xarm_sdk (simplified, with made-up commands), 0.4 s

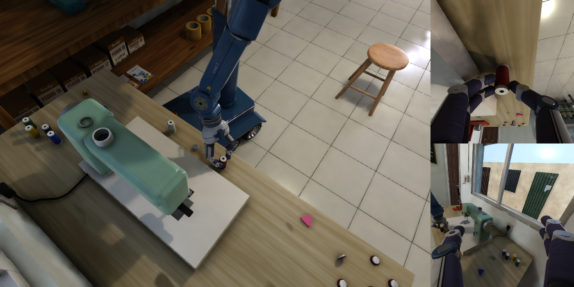R 556 -71 461, 56 82 -10, 81 -52 27, 126, tips 0 -75 146, 12 74 147, -12 74 147. L 400 569 50, 1 42 -91, -100 3 0, 22, tips 0 20 146, 12 -18 147, -12 -19 147. Camera 709 879 813, -36 -41 -84, -78 62 3
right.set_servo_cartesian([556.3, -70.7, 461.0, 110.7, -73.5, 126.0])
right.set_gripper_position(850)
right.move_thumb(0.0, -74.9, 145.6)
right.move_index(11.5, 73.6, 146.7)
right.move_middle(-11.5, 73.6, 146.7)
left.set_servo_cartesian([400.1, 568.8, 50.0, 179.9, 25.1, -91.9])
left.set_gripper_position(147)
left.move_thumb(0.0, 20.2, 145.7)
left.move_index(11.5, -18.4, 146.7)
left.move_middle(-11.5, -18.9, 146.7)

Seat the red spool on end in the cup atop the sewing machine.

right.set_servo_cartesian([556.3, -70.5, 460.9, 110.8, -73.5, 126.0])
left.set_servo_cartesian([399.6, 568.7, 52.2, 179.9, 25.1, -92.0])
left.set_gripper_position(29)
left.move_thumb(0.0, 7.9, 141.1)
left.move_index(11.5, -9.3, 143.7)
left.move_middle(-11.5, -9.4, 143.4)
